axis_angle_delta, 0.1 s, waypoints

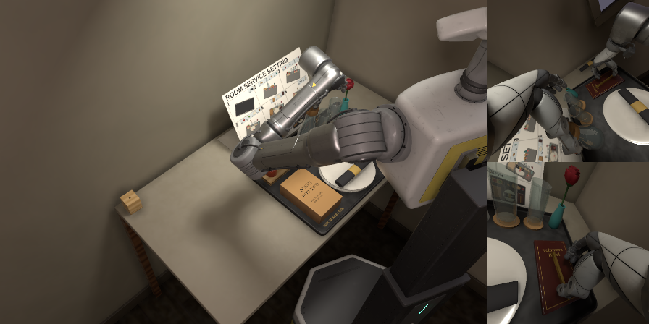R 419 -183 77, 1 10 -99, 96 -26 -2, 58, tips 13 14 134, 25 88 136, 7 88 135, -12 88 132. L 490 48 295, 0 0 -100, -43 90 0, 104, tips 8 17 129, 25 -119 131, 7 -119 131, -11 -120 127. Base. Camera -421 700 1282, 59 -22 -78, -34 -94 0

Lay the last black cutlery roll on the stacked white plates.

right position: 5.3 -10.9 -1.1; rotation: -0.13 0.04 -0.99 26.2; thumb: 0.0 0.0 0.0; index: 0.0 0.0 0.0; middle: 0.0 0.0 0.0; ring: 0.0 0.0 0.0
left position: -0.1 -0.1 0.0; thumb: 0.0 0.0 0.0; index: 0.0 -0.1 0.0; ring: 0.0 0.0 0.1
base: 0.0 0.0 0.0
